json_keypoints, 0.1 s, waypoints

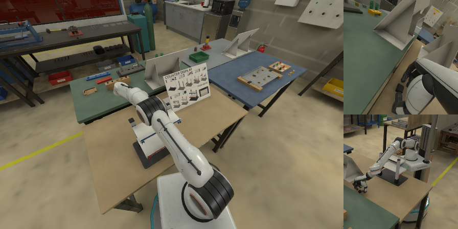R 810 248 11, 9 6 -99, 46 -89 -1, 21, tips 24 37 155, 24 96 157, 9 62 105, -14 57 93, -30 56 84. Base. Head -11 49. Camera 19 143 756, 64 -13 -76, -20 -98 0
{"arm": {"points": [798.9, 240.6, 130.5, 800.4, 265.6, 11.4, 819.0, 229.4, 11.0], "thumb": [24.5, 37.1, 155.1], "index": [24.1, 96.1, 156.8], "middle": [8.9, 62.0, 105.3], "ring": [-13.9, 56.8, 93.4], "little": [-30.2, 55.6, 84.5]}, "base": [0.0, 0.0, 0.000], "head": [-0.198, 0.860]}

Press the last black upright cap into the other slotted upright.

{"arm": {"points": [797.7, 240.6, 126.3, 800.1, 264.8, 7.2, 818.0, 229.2, 7.0], "thumb": [24.5, 36.9, 155.2], "index": [24.1, 96.1, 156.7], "middle": [8.8, 62.3, 105.0], "ring": [-14.0, 56.3, 93.5], "little": [-29.9, 55.6, 84.5]}, "base": [-0.2, 0.1, 0.000], "head": [-0.195, 0.860]}
